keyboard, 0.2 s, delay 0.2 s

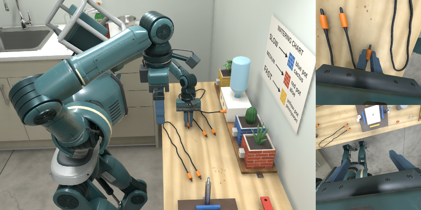R -13 443 657, 0 100 0, 0 0 -100, 110. L 104 880 1139, -1 97 -23, -100 0 3, 12. Base. Camera 1744, -2 56 83, 100 4 0

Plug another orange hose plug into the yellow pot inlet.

L> d3 r15 w6 q3 x12
